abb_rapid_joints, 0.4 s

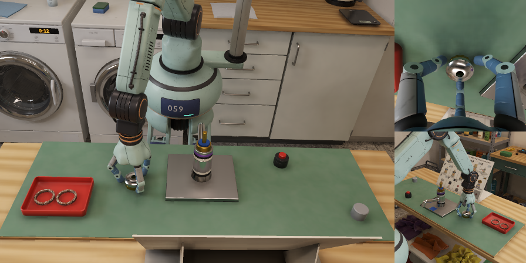R joints 14 36 103 3 33 -102, 463 -126 29, -1 0 -100, 9 100 0, 59, tips 0 -38 147, 32 19 146, -32 18 146. Torso joints 280. Base. Camera 1176 -7 764, -79 5 -62, 3 100 5
MoveAbsJ [14.4,36.3,103.5,2.9,33.4,-101.6], vmax, fine, tool0;
g_MoveTo 59.1;
Set_thumb [0.0,-37.5,146.7];
Set_index [32.5,19.2,146.4];
Set_middle [-32.4,18.5,146.3];
Set_torso [280.0];
Set_base [0.0,0.0,0.0];

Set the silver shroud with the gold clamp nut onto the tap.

g_MoveTo 34.2;
Set_thumb [0.0,-30.3,146.4];
Set_index [25.1,14.7,146.3];
Set_middle [-27.6,15.6,146.0];
Set_base [-0.1,0.0,0.0];
